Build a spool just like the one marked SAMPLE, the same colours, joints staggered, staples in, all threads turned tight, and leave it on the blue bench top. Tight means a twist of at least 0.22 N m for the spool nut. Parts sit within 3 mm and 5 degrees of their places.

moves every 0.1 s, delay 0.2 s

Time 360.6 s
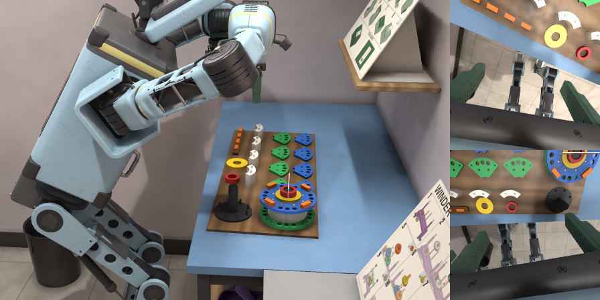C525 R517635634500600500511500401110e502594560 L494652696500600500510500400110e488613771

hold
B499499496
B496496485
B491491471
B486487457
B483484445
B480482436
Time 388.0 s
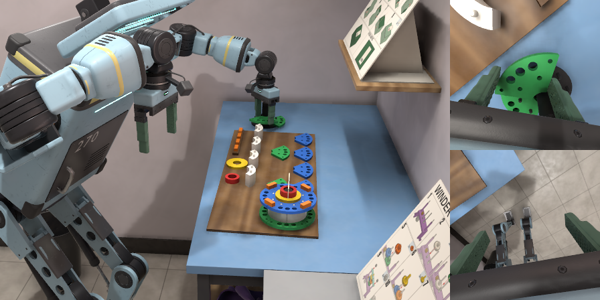C525 R461635557500600500459500409110e407597504 L536702753501600499447502585069e460630765

L502503503500497499500
L501504503
L501504503501498499500
L501505502
L500506500
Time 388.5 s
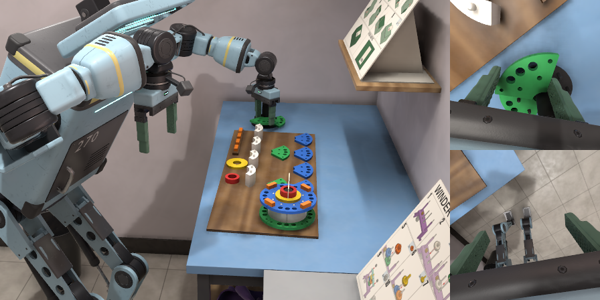C525 R461635557500600500459500409110e407597504 L536703755502600499444502583069e460630765

L500506500
L500505500
L500505500
L500505500
L500504500
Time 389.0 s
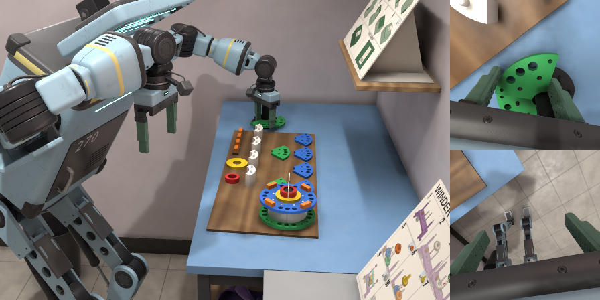C525 R461635557500600500459500409110e407597504 L536706755503600500444502583069e461630765

L500503500
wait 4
L500501500
hold
L500501501
hold
hold
hold
L500501500500500500510
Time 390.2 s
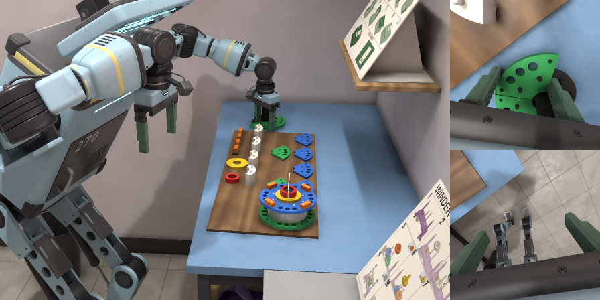C525 R461635557500600500459500409110e407597504 L536708755503600500444502583069e461631765

L500500499500500500504
L501495499
L501487500
L500473500
L500462499
L500461499
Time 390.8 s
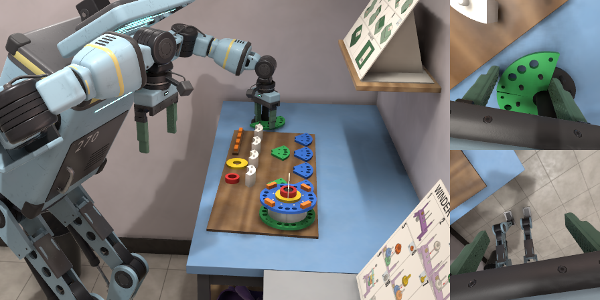C525 R461635557500600500459500409110e407597504 L536704755503600500444502583073e460630765

L500467497
L502479488500499501500
L505491475500499501511
L508499459500499501500
L509500446
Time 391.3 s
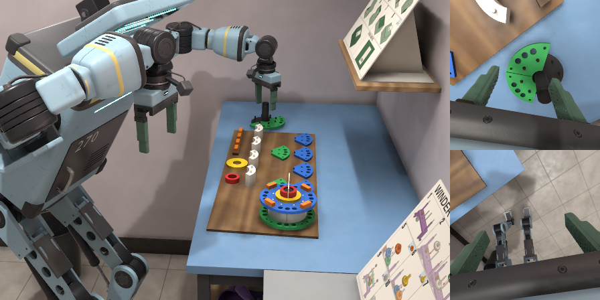C525 R461635557500600500459500409110e407597504 L537687751502600500444502583073e460629765

L510501439500498501500
L511502436
L511508436500498501500e534509480
L510516437e534507477
L509527443500499500500
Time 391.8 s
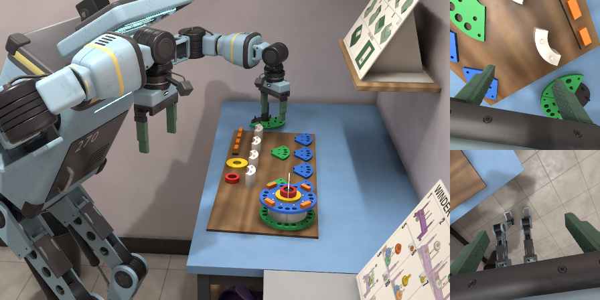C525 R461635557500600500459500409110e407597504 L542688720501600500441501581084e476633757

L508536452500499500500
L505530470
L502519485
L501508495
hold
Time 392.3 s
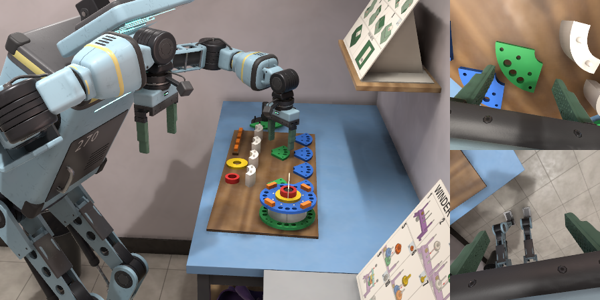C525 R461635556500600500459500409110e407597504 L545702696500600500440500580084e488639747

hold
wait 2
L500503499500499500500
L500507498
L501509498
L501508498
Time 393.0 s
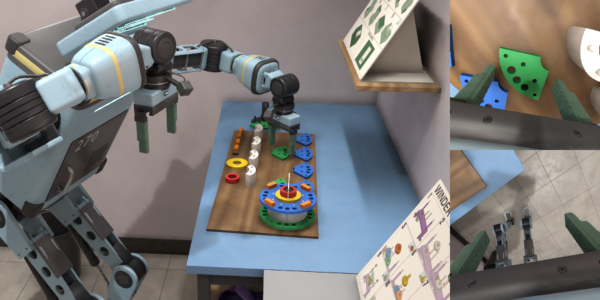C525 R461635557500600500459500409110e407597504 L545704694500600500439500579084e488639746

L500505499
L500502500500500500480
hold
hold
hold
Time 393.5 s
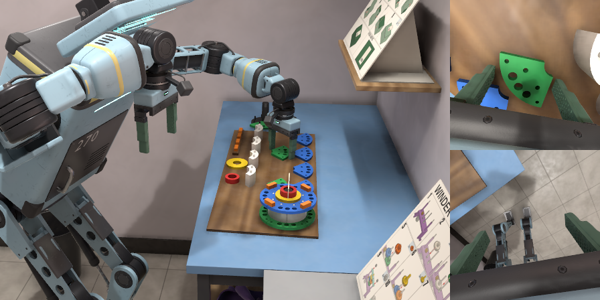C525 R461635557500600500459500409110e407597504 L546707694500600500439500579073e489640745

hold
L500495501
L500487503500498500500
L499473513500493500500
L498462526500486500500
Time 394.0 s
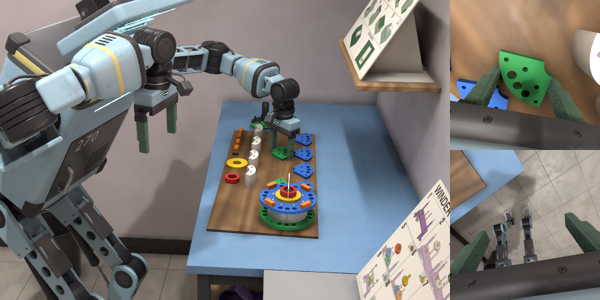C525 R461635557500600500459500409110e407597504 L546705694500600500439500579070e488639746

L496461542500477500500
L494466557500469500500
L494478566500464500500
L494491568500463500500
L494498568500462500500
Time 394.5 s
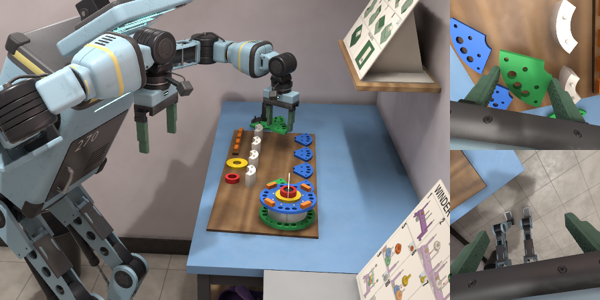C525 R461635557500600500459500409110e407597504 L544687716501600500412501548070e476633757

L494499568500462500500
L494500568500463500500
L494500568500463499500
L494500566500464500500e490500505
L494499562501467500500e496502503
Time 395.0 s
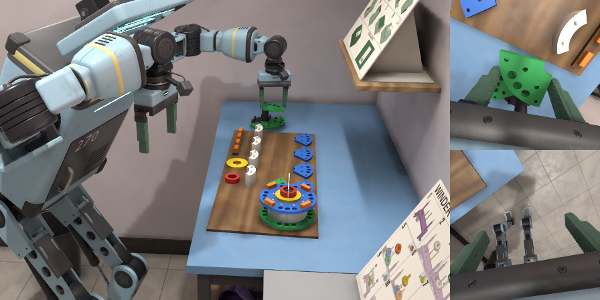C525 R461635557500600500459500409110e407597504 L541686753500600499402500478070e463629764

L496499548501474500500e500501500
L497501533501481500500e502500499
L499508517501490500500e502501499
L500515506e501502500
L500527501
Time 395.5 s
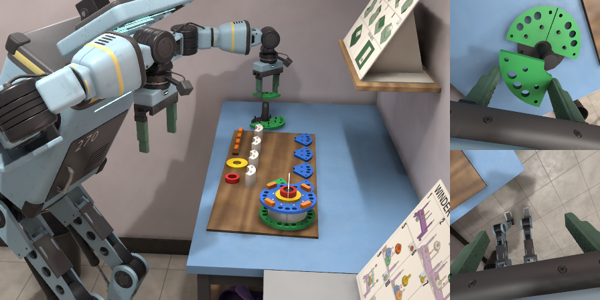C525 R461635557500600500459500409110e407597504 L539687780501600499425500434070e463630764

L500535500
L500529500
L500517500
L500508500
hold
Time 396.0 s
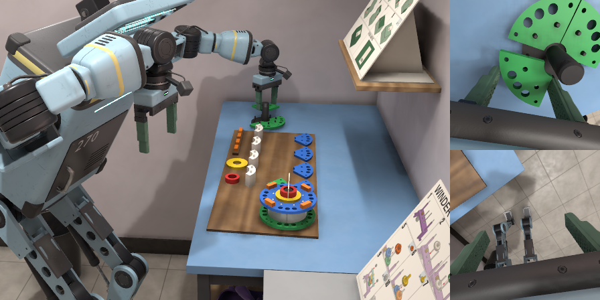C525 R461635557500600500459500409110e407597504 L539701780501600499426500433070e465631763

hold
hold
L501501498500502500500
L502502496500504500500
L502503495500504501500
L501504497500503501500
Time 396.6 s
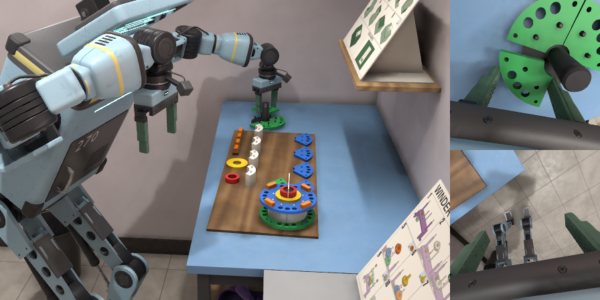C525 R461635557500600500459500409110e407597504 L540702780501600499424500435070e465632763

L500505499
L500506500
L500506500
L500505500
L500505500
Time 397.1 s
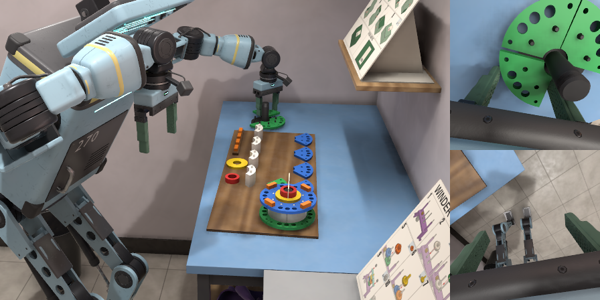C525 R461635557500600500459500409110e407597504 L540705779500600499422499438070e466632762

L500505500500501500500
L500504500
L500503500
hold
hold
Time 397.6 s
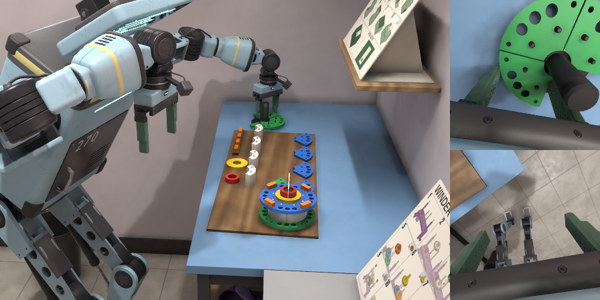C525 R461635557500600500459500409110e407597504 L540708779500600499421499438070e467633762

L501500500500500500510
L501499501500500500504
L500495500
L500487500
L500474500
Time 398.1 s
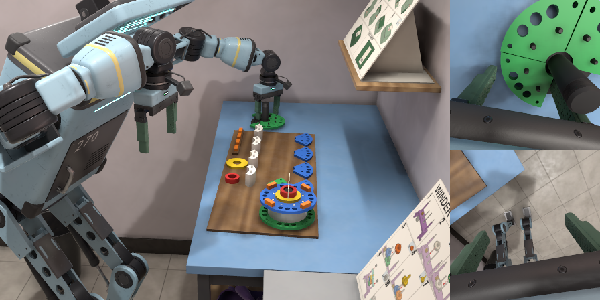C525 R461635557500600500459500409110e407597504 L540707779500600499421499438074e467633762

L500463500
L500461499
L500466496
L500479487
L500491475500500500510
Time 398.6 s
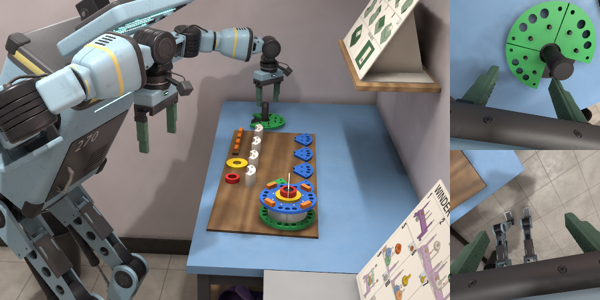C525 R461635557500600500459500409110e407597504 L540691778500600499421500438074e464630764

L501498459
L501500445
L500501437
L500501434
L500501433
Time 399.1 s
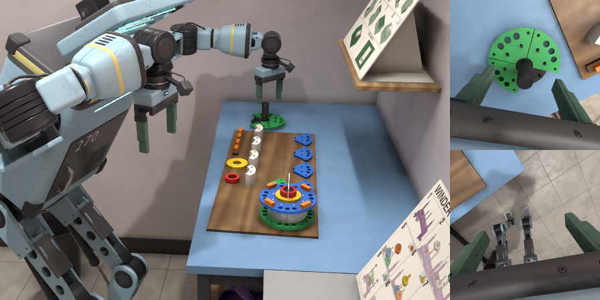C525 R461635557500600500459500409110e407597504 L540687758500600500421500438084e463629764

L500501432
L500500433500500500500
L500500434
L500501434e530506482
L500501434e532503478
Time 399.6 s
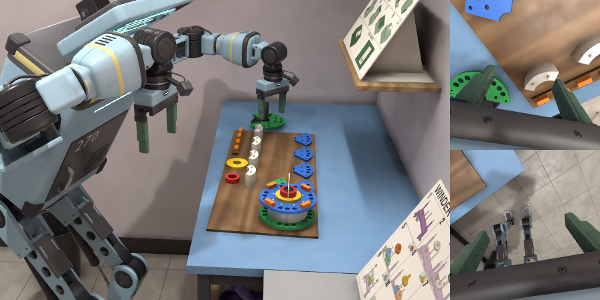C525 R461635557500600500459500409110e407597504 L539687721500600500421500438084e473633759

L501499434
L500500434500501500500
L500500434
L500501434
L500501434e532504457
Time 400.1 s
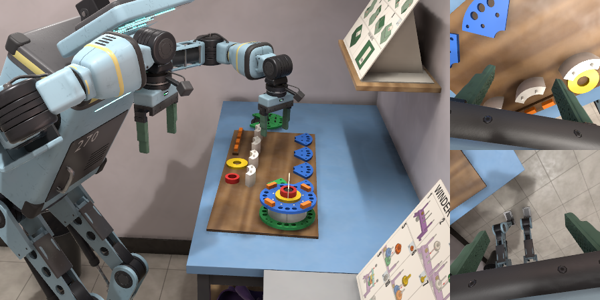C525 R461635557500600500459500409110e407597504 L539687685500600500421500439084e492636743

L500502434e530502453
L500507435
L499515440
L499528453
L500536469
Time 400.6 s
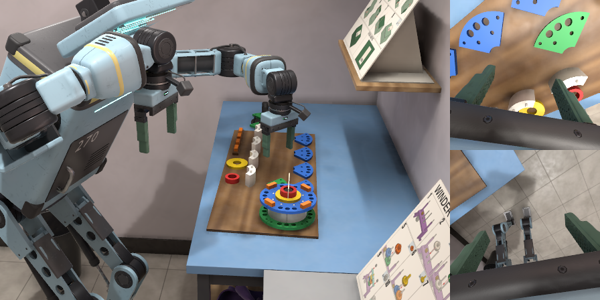C525 R461635557500600500459500409110e407597504 L538689649500600500421500439084e507639717

L500530485500501499500
L500518495
L500508499
L500503500
hold
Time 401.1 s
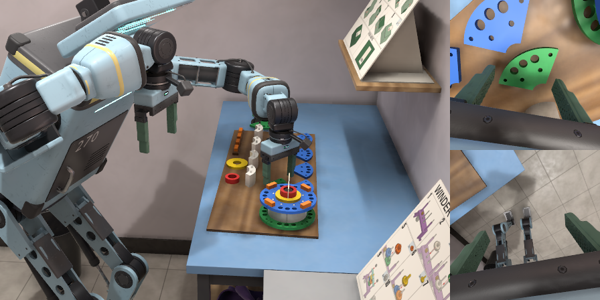C525 R461635557500600500459500409110e407597504 L538703637500600500420500439084e508645709

hold
L500503500
L501506499
L501507498
L500506499
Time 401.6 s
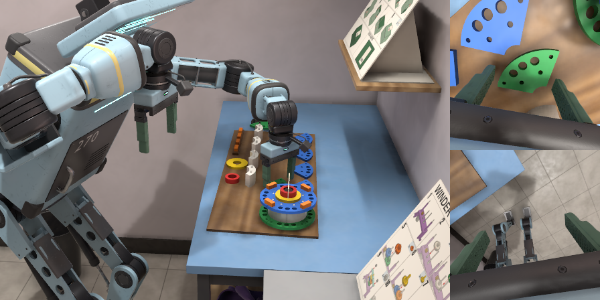C525 R461635557500600500459500409110e407597504 L538704637500600500420500439084e508646709

L500504500500499500500
L500502500500499500480
hold
hold
hold
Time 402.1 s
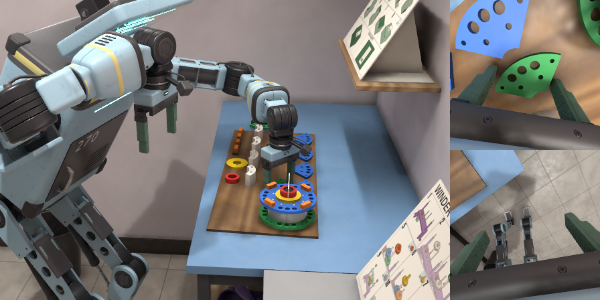C525 R461635557500600500459500409110e407597504 L538706636500600500421500439071e508647708

hold
L500495501
L500487503500498500500e500491504
L499473513500491500500e499485512
L497463526500483500500e495483525
L495461543499472500500e488483540
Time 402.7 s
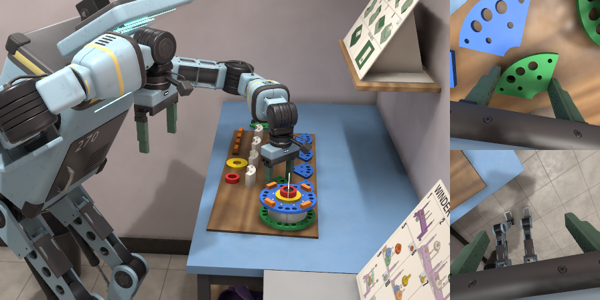C525 R461635557500600500459500409110e407596504 L538702638500600500423500436069e508643711

L493465558500462500500e480485550
L492478566500457500500e472488555
L492491568500455500500
L492498570500454501500
L492500569500455501500
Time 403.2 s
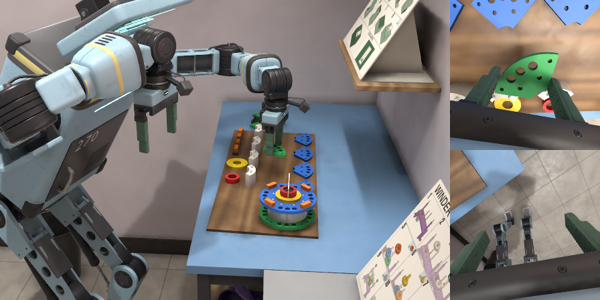C525 R461635557500600500459500409110e407597504 L535686662501600499468500405069e500637732

L492500570500455500500
L491500569500455500500
L491499568500455500500
L492499569501454500500
L492500569501455500500
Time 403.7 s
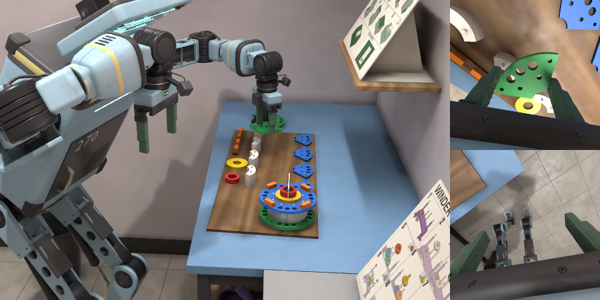C525 R461635557500600500459500409110e407597504 L531686704500600499559499419069e472632760

L492500569500455499500e462492517
L491500569500455500500e465494513
L492499568500455500500e469496510
L492500567500456500500
L492500562500459500500
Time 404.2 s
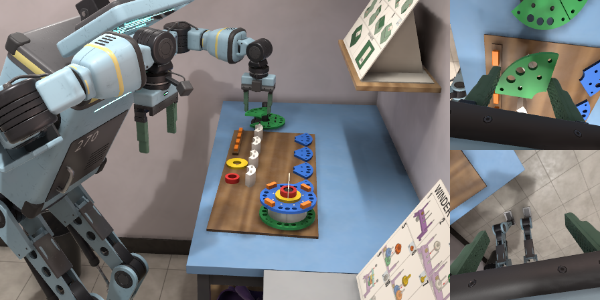C525 R461635557500600500459500409110e407596504 L527685742501600499600499493069e452628768

L493500550501468500500
L496500533501478500500
L499506517501489500500
L500515506
L500528501500500500500
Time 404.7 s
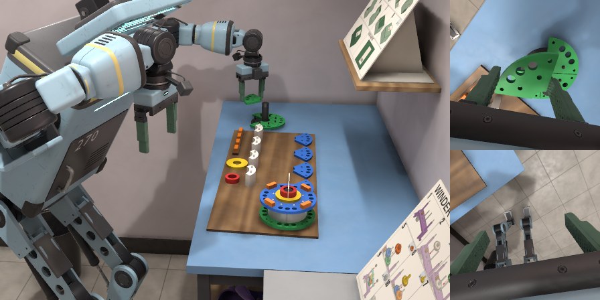C525 R461635557500600500459500409110e407596504 L524686768501600499586500551069e446626769

L500536500
L500530500
L500517500
L499507500
hold
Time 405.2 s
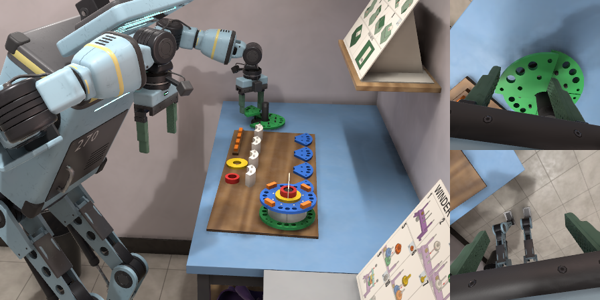C525 R461635557500600500459500409110e407596504 L524700769501600499585500552069e449627769

L500500499
hold
hold
L500500500
L501501500500499500500
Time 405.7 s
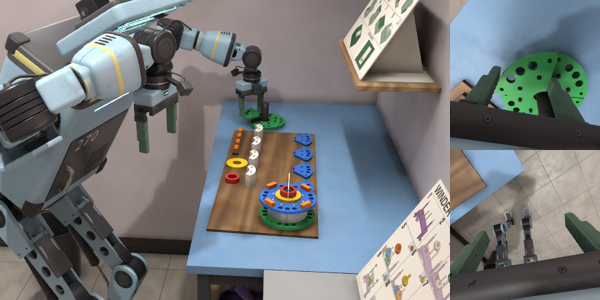C525 R461635557500600500459500409110e407596504 L524701769501600499585500552069e449627769

L503502498500497500500
L503503497499496500500
L503503498499497500500
L502504500500498500500
L501505500
L500506500
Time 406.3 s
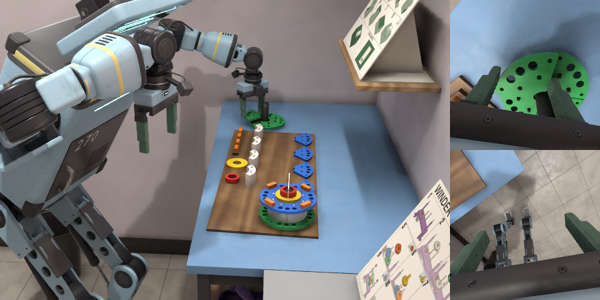C525 R461635557500600500459500409110e407596504 L525703768501600498583501556069e450627769

L499506500
L500505500
L500504500e500503500
L500502500500499500500e500503500
Le500501500
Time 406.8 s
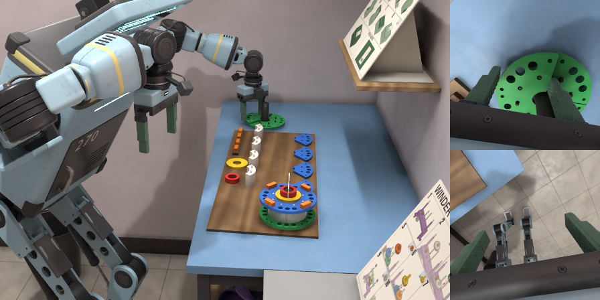C525 R461635557500600500459500409110e407597504 L526706768501600498582501557069e451628768

hold
L500500500
hold
L500501500500500500510
L499500499500500500504
hold
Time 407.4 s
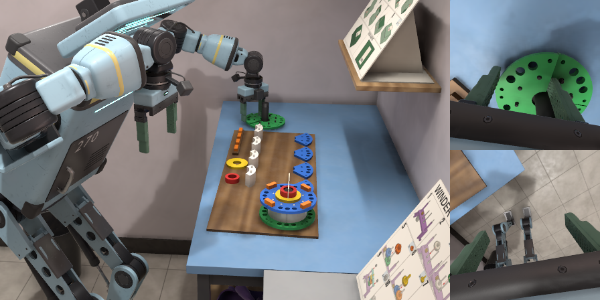C525 R461635557500600500459500409110e407597504 L526706768501600498582501557069e451628768

hold
hold
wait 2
L500494500
L500487500
L500474500
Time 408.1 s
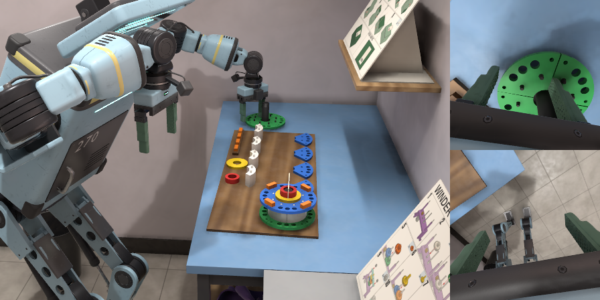C525 R461635557500600500459500409110e407597504 L525705768501600498582501557073e450628769

L500463500
L500461499e493501502
L500467496499501500500e497500501
L501480487499503500500e500498500
L500492474500506501460e500502500
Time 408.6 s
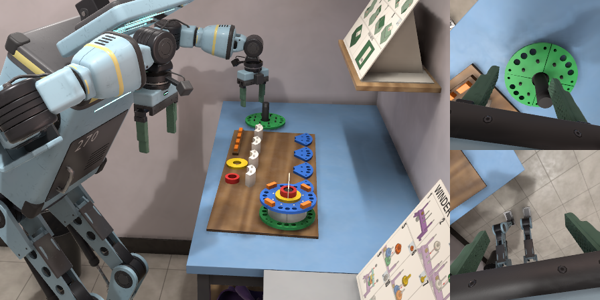C525 R461635557500600500459500409110e407596504 L525689768501600498582500557073e448627769

L500497456501510500500
L500500442501513500500
L499501434500515500500
L499500432500515500500
L499501432500515500500
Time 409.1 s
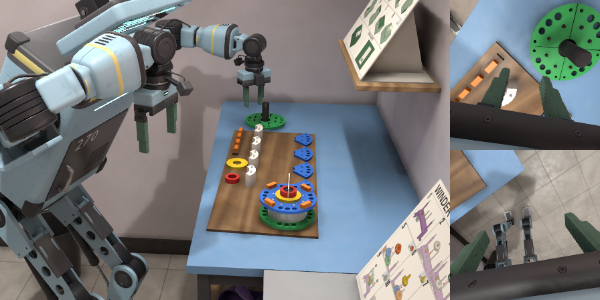C525 R461635557500600500459500409110e407596504 L525685742501600499592500539033e451627768

L499501432500515500500
L499500431500515501500
L500500430500516501500
L499501431500516500500
L499502434500515500500
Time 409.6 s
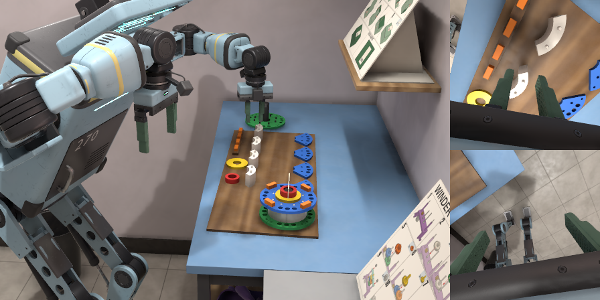C525 R461635557500600500459500409110e407596504 L523685704500600500599500511033e470631761

L499510439500514500500
L499518449500511500500e534510470
L499518467500507500500
L500513484499504500500
L500508495
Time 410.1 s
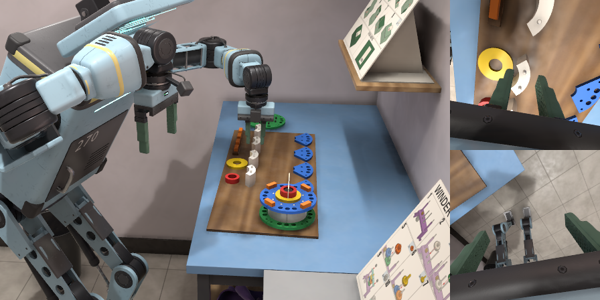C525 R461635556500600500459500409110e407597504 L522691675500600501599500488033e489637745

L500503499
hold
hold
L500505499
L500509498
L500512498
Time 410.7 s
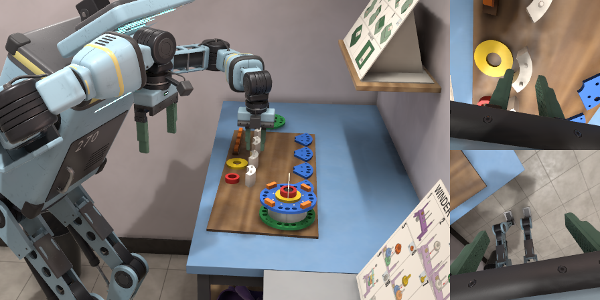C525 R461635557500600500459500409110e407597504 L522694674500600500599500487033e490638744

L500513499
L500511500
L500508500
L500506500
L500503500500500500479
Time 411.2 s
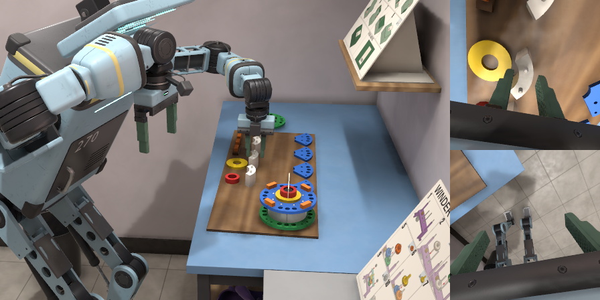C525 R461635557500600500459500409110e407597504 L522700673500600500599500487033e490640744

hold
hold
hold
L500499500
L500494500
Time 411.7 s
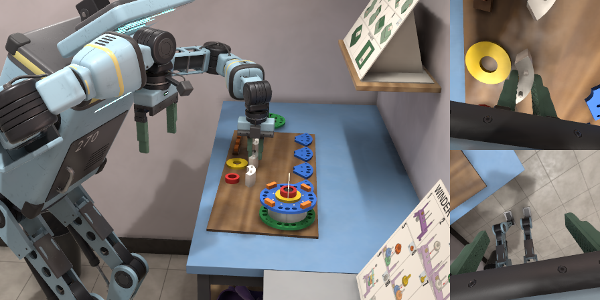C525 R461635557500600500459500409110e407597504 L522701673500600500599500487020e490640744

L500487500
L500476503500503500500
L500469509500507500500
L501474523500518500500
L501486537500529501500
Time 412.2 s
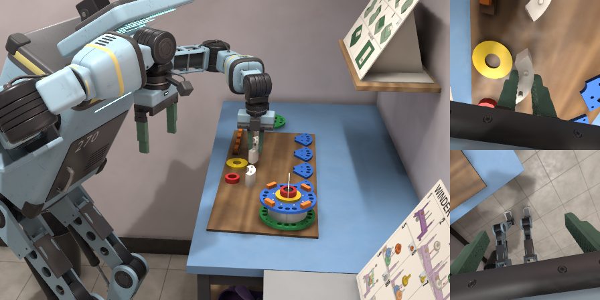C525 R461635557500600500459500409110e407597504 L522691675501600499598499482020e489637745

L502495546500535501500
L502499550500539500500
L502500550500540500500
L502500551500540500500
L502500551500540500500
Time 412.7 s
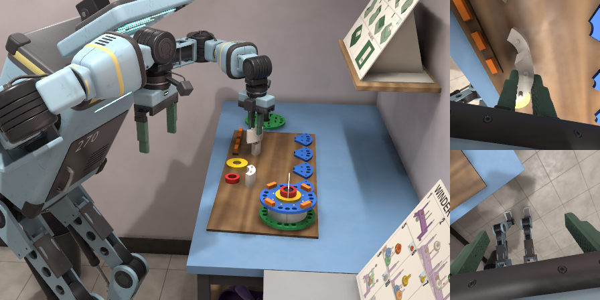C525 R461635557500600500459500409110e407597504 L524688699500600499567499426020e473633759

L501500550501540500500
L502499549501540500500
L502499549500539500500e477497510
L502500548500539500500
L502500549500539500500
